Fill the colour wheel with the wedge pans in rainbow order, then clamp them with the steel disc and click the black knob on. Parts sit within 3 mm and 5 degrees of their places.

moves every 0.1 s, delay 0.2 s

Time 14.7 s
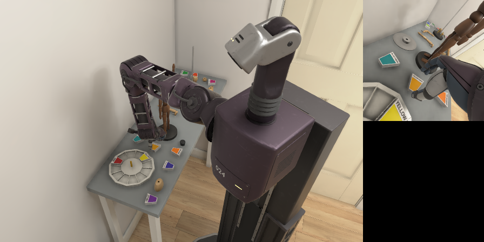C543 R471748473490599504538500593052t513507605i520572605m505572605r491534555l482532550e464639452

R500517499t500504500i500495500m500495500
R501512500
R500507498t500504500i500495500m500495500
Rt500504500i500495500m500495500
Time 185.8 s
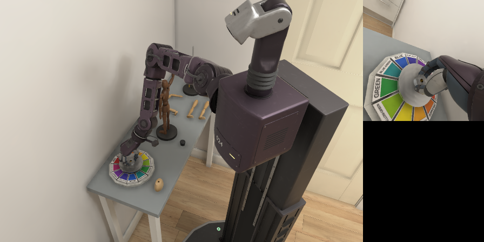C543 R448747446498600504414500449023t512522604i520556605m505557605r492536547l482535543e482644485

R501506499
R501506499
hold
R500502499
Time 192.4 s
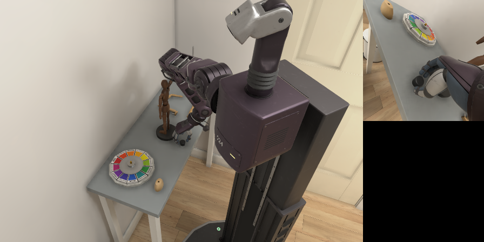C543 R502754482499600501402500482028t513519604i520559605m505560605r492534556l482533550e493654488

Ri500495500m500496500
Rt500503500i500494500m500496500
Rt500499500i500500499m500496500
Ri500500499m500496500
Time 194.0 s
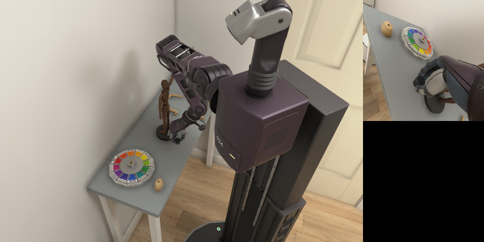C543 R494740469499600505402500479018t512522604i520553605m505553605r492534551l483533546e490638491

R457495473499496500500r500501498l500501499
R455497474499496500500
R454499477499496500500
R454501478499496500500
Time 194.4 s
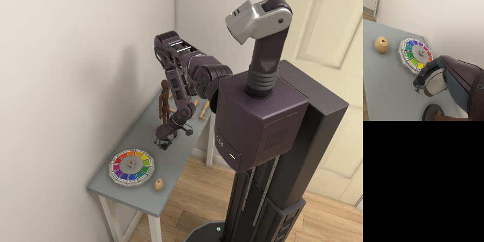C543 R479738458498600504403499475018t512522604i520553605m505553605r492534549l482533544e488635491

R455502481498497500500
R457503483498497500500t502511497i499493498r500501499l500501499
R462504485499497500500t502512497i499492498
R467505487499497500500i499493498m500495499
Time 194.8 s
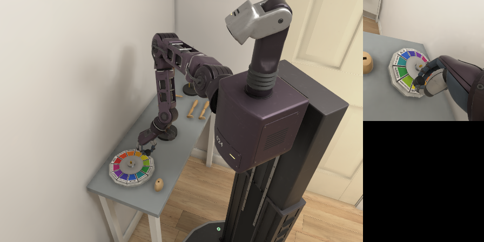C543 R461738451499600502405499470018t512522604i520553605m505553605r492534548l482534544e486636489

R474505491500498499500r499501499
R482505494500498499500
R490503496
hold
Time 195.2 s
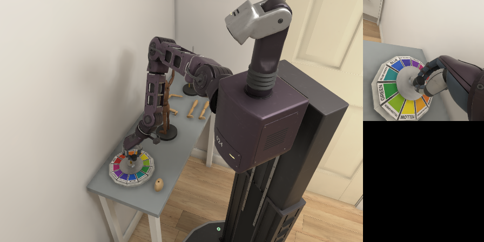C543 R450740446500600501406500467018t513522604i520553605m505552605r492536547l482535543e484640487

hold
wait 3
R501499500
hold
hold
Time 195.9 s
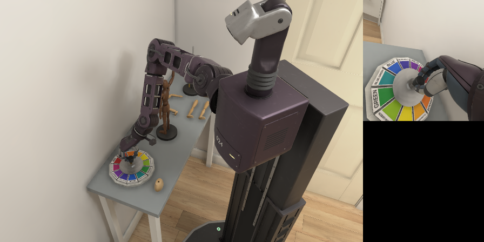C543 R448741446500600501406500466018t513522604i520553605m505552605r491536547l482535543e483640487

hold
R500500499
hold
R499500498
R499502498
R498503498
R499505498
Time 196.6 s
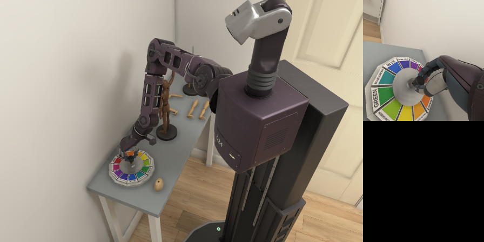C543 R448741446500600501406500466018t513522604i520553605m505552605r491536547l482535543e483641487

R499506498
R500506499
R500506499
R501505499
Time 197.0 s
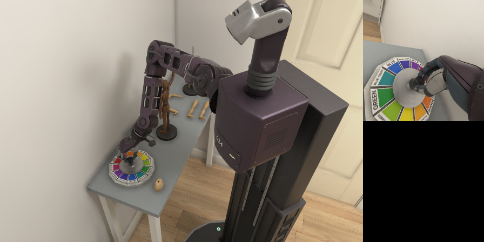C543 R447743446500600501406500466018t513522604i520553605m505552605r491536547l482535543e483643486

R500504499
R500499499i499492498m499495498
Rt502513497m499494498
hold
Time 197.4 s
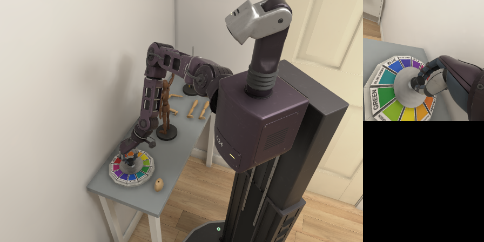C543 R447745446500600501406500466018t512522604i520552605m505552605r491536547l482535543e483643486

Ri498492497
hold
hold
Rt502510497i499494498m500497498
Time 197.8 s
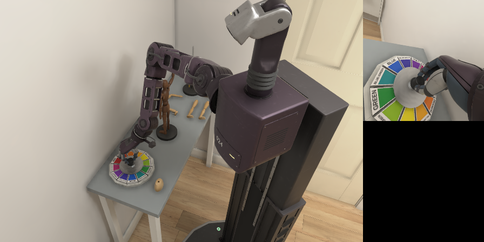C543 R447744446500600501406500466018t513521604i520552605m505551605r491536547l482535543e483643486

Rt500504500i500498500m500499500
Rt500499500i500501500m500501500
Rt500497500i500503500m500503500
Rt500495500i500505500m500505500
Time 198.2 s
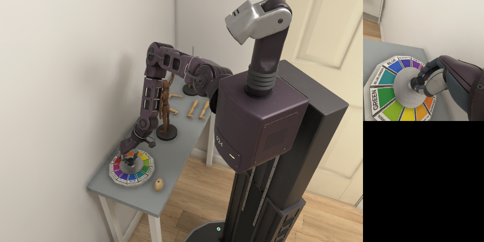C543 R447744446500600501406500466019t513520605i520553606m505552605r491536547l482535543e483643486

Rt500494500i500509500m500509500r500500503l500500502
Rt500498500i500506500r500499503l500499503
Rt500501500m501504500r500498506l501498505
Rr500499503
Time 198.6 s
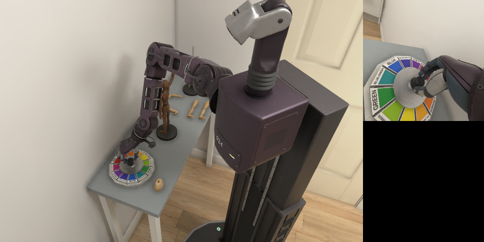C543 R447744446500600501406500466031t513515605i520559606m505559605r491536548l482535544e483643486

Rt500502500r500500503l500500502
Rr500500502l500500501
R500498499l500500501
R500496499r500500502
R501492499l500500501
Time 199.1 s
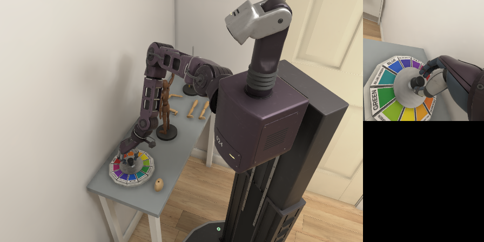C543 R447744446500600501406500466031t513517605i520561605m506561605r491534554l482533548e483643486

R501491499t500505500i500495500m500495500r500500501l501500501
R501493499
R501496499t500505500i500494500m500495500
Rt500505500i500494500m500495500
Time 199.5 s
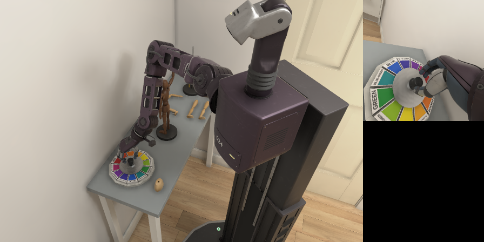C543 R447742446500600501406500466027t513519605i520559605m506559605r491534555l482533549e483641487

R502499499t500504500i500494500m500495500
Rt500504500i500494500m500494500
R501500500t500504500i500494500m500494500
Rt500505500i500494500m500494500
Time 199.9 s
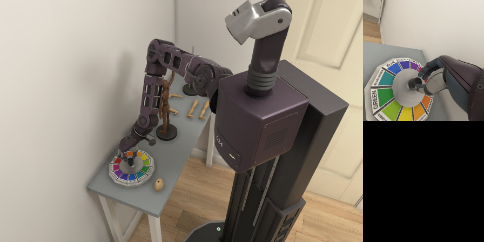C543 R448741446500600501406500466015t513525605i520552606m506553605r491534555l482533550e483641487

Rt500505500i500494500m500494500
Rt500505500i499494500m500494500
Rt500505500
Rt500505500
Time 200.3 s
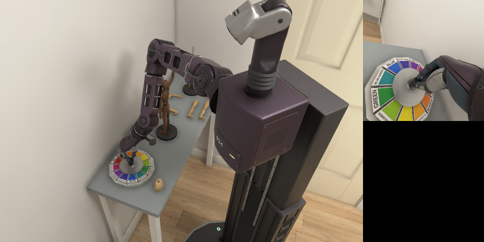C543 R448741446500600501406500466002t513530605i521545606m506545606r491534555l482533550e483641487

R501502499t500502499i500498499m500498499
R501504499t500508497i499497499m499496498
R501507499t500505498i500499499m500497498r500500498l500500499
R501509499t501513495i499495498m499494497l500500498
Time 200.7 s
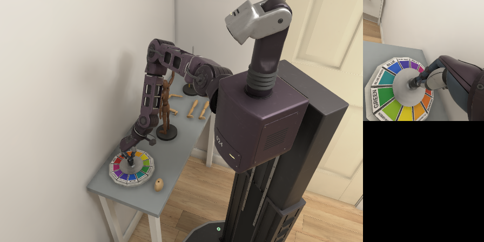C543 R448742446500600501406500466000t513533605i519541605m506542605r491534555l482533550e483641487

R500512499t503521491i498491496m499491495r500500498
R500512500t503524489i497491496m499490495r500500498l501500498
R499512500r500500498l501500498
Rm499492495r500500498
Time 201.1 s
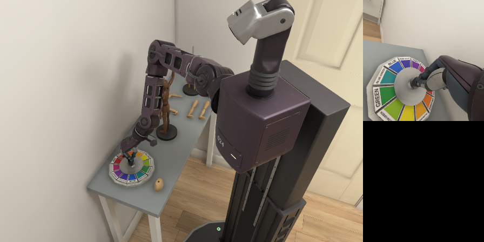C543 R449742446499600501406500466000t512535604i520537604m505539604r491534553l482533548e483642486

R497512500i499492496r500500498l500500498
Rr500500498l500500498
Rr500500498
Rr500501498l500501498
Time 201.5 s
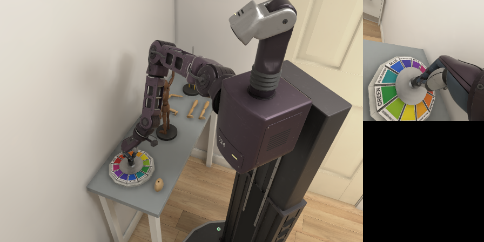C543 R449742446500600501406500466000t511535604i516538604m505539604r492534551l482533546e483642486

Rr500501498
hold
Rr500501498l500501499
R498514501
hold
R498515501
R498516501r500501500
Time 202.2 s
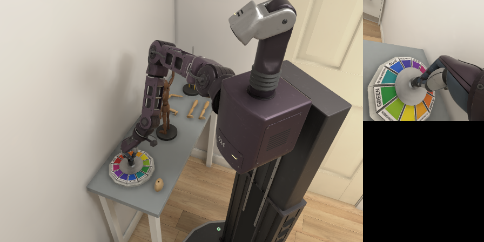C543 R449742446500600501406500466000t511534604i515538604m506539604r492536547l482535543e483642486

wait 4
R498517501
hold
R498518501
hold
hold
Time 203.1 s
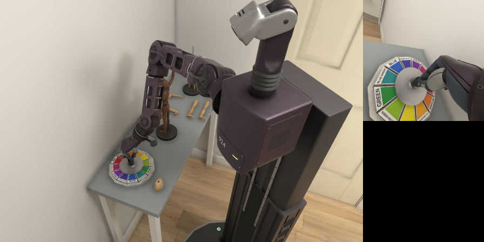C543 R449742446500600501406500466000t510534604i515538604m506539604r492536547l482535543e483642486

hold
R498516501t505522491m499493496
R498513501t504521491i501493497m499494496
R498507501t505520492i501494497
R498502501t505519492i501494497
R497499500t504510496i501499499m502501499r500499501l500500501
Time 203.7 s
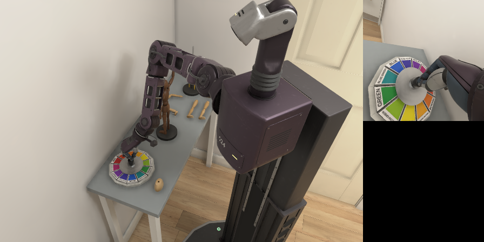C543 R449742446500600501406501466000t510535604i516538604m502538603r492536547l482535543e483642486

R498497500t503494500i502512502m502512502r500499502l500499503
Rt502482501i502521501m502521502r500498507l501498506
Rt501481502m501519502l500499504
Rt500486501i501515500m501513501
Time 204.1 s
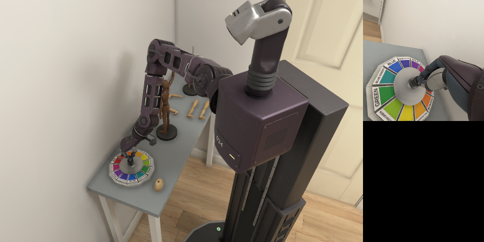C543 R448742446500600501406500466005t513531604i519548605m504548605r492535550l482534545e483641487

Rr500499502l500500501
Ri500502500r500500502l500500501
Rl501499502
Rl500500501
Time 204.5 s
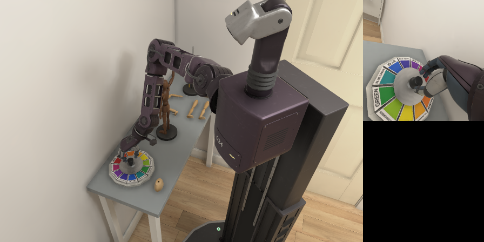C543 R448741446500600501406500466032t513517605i520562606m505561606r492534555l482533549e483641487

R500501499l500500501
R500506499l500500501
R501510499t500506500i500494500m500494500
R501510499
R500508499i500494500m500494500
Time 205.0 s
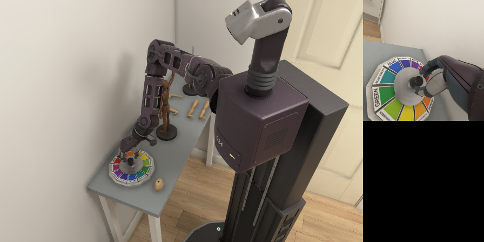C543 R448743446500600501406500466030t513518605i520561606m505560606r492534556l482533550e483642486

Rt500505500i500498500m500499500
Rt500504500
Rt500504499i500496499m500497499
R501501499t501510497i499493498m500492497r500500498l500500498
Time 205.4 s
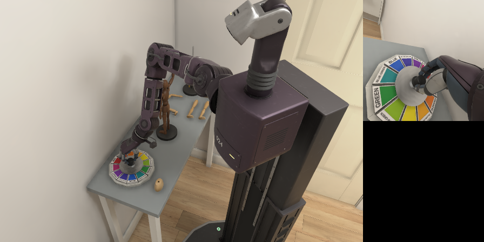C543 R448745446500600501406500466021t513523605i520557606m505557606r492534556l482533550e483644486

Rt502516494i499489497m500489496l501500498
Rt502517494r500500497
R501499499l501501498
R501498499r500500498
Rr500500498l500500498
Rr500500498l500500498
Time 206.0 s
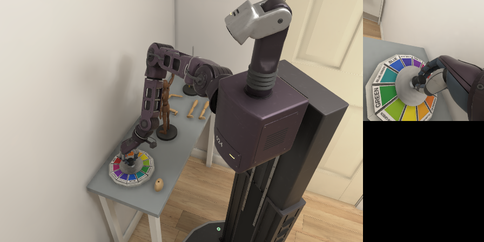C543 R448745446500600501406500466018t513524604i520555605m506555605r492534553l483533548e483644486

hold
R501499499t502516495r500500498l500500498
hold
Rr500500498l500501498
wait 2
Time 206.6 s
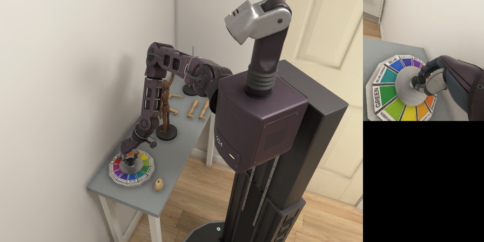C543 R448745446500600501406500466019t513524604i520555605m506555605r492534549l482534544e483643486

R501498499r499501499l500501499
R501496499
R501493499
R501491499
R501491499i498490497r500501499
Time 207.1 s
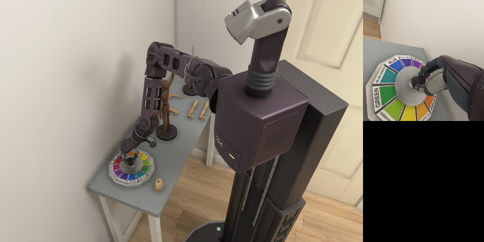C543 R448744446500600501406500466019t513524604i520555605m506555605r491535548l482535543e483643486

R500494499
R500497499
hold
R500499499
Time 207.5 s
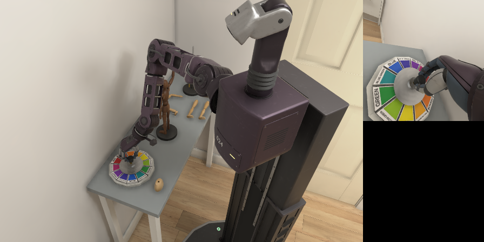C543 R448741446500600501406500466019t513524604i520555605m506555605r491536547l482535543e483641487

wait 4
R500500499
R499501499
R499503499
R499505499
R500506499
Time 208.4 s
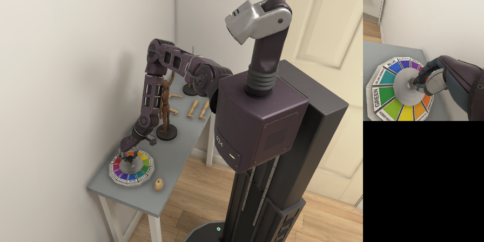C543 R448742446500600501406500466019t513524604i520555605m506555605r491536547l482535543e483641487

R500506499
R500506499
R500506499
R500505500
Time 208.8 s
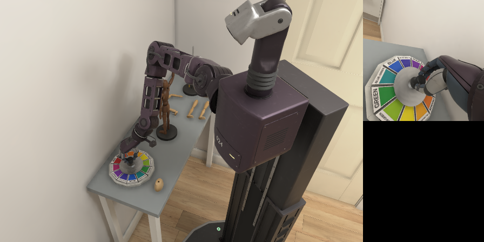C543 R448744446500600501406500466019t513524604i520555605m506555605r491536547l482535543e483643486

hold
R500500499
hold
hold
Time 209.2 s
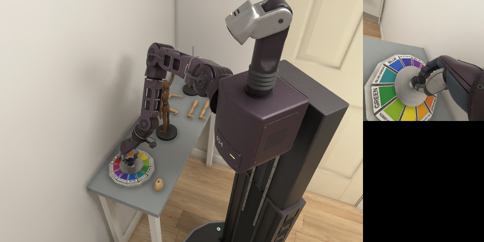C543 R448745446500600501406500466019t513524604i520555605m506555605r491536547l482535543e483644486

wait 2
R501500499
Rt501515495i499491497m499493497
Rt500507498i499496499m500497499
Rt500499500i500501500m500501500
Rt500498500i500503500m501503500
Rt500496500i500505500m500505500
Rt500495500i500505500m500506500r500499502l500499501
Rm500504500r500498505l500498505
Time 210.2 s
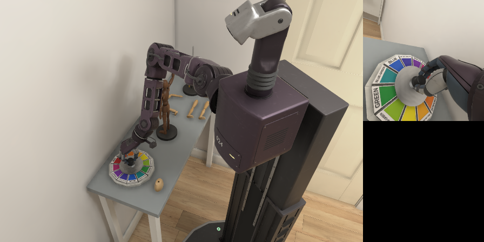C543 R448745446500600501406500466023t513522604i520557605m506557605r491536547l482535543e483644486

Rt500498500r500500504l500499504
Rr500500503l500499502
Rr500500502l501499502
R500499499l501499503
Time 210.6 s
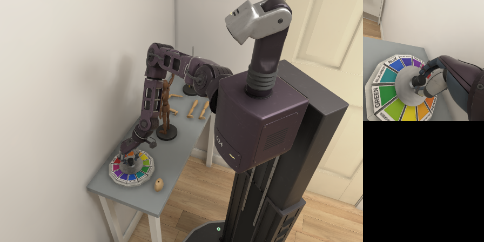C543 R448745446500600501406500466032t513517604i520562605m506562605r492535551l482534546e483644486

R500498499r500500502l501499502
R500495499r500500502l500500502
R500492499
R500488499t500502500i500497500m500498500r500500502
R499490499t500505500i500495500m500495500
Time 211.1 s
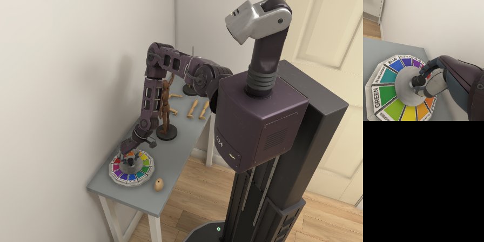C543 R448744446500600501406500466032t513517604i520562605m506562605r492534554l482532549e483643486

R498494499i500495500
R497498499t499504500i500495500m500495500
R497499499t499504500i500495500m500495500
Ri500494500m500495500
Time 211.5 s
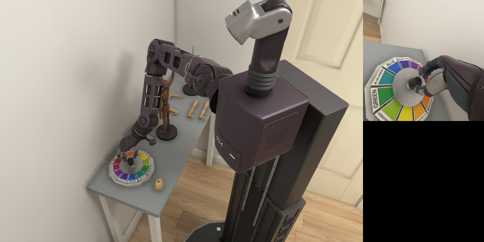C543 R447741446500600501406500466023t513522604i520557605m506557605r492534556l482532550e483641487

Rt500503500i500494500m500495500
Rt500504500i500494500m500495500
Rt500504500i500494500m500495500
Rt500504500i500494500m500495500
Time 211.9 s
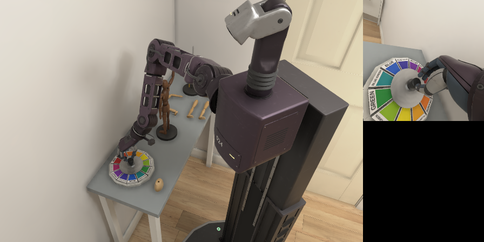C543 R447741446500600501406500466013t512525604i520550606m506551605r492534556l482532550e483641487

Rt500504500i500494500m500495500
Rt500504500m500495500
R500501499t500504500m500496500
R500504499t500504500
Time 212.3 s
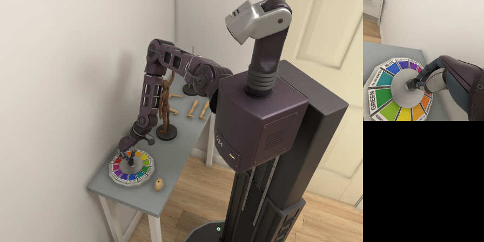C543 R447741446500600501406500466002t513530604i521544606m506545605r492534556l482532550e483641487

R501506499t500505500
R501508499t500502499i499499499m500499499
R501511499t501509496i498494497m499495497r500500498l500500499
R500513500t502517492i497490496m499491495l501500498
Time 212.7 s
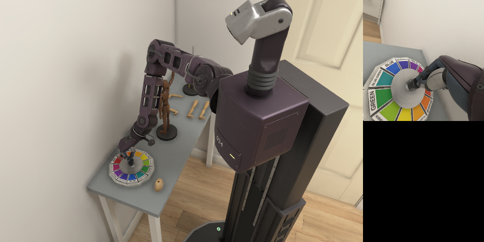C543 R447742446499600501406500466000t513535604i521542606m506542605r492534556l482532550e483641486

R501513501t503522490i496487495m498489494r500500497
R502513501l501501498
Rr500500498l501500498
Rt502519491r500500498
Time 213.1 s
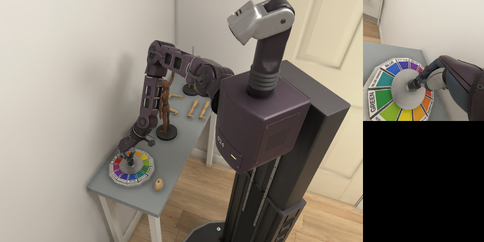C543 R446742446499600500406499466000t514537603i520541605m506540604r492534553l482533548e483642486

Rr500500498l500500498
Rr500500498l500500498
hold
Rr500500498l500501498
R501512500t502517492i496489495m498492496r500500498
R501510500t501516492i496490495m498493496
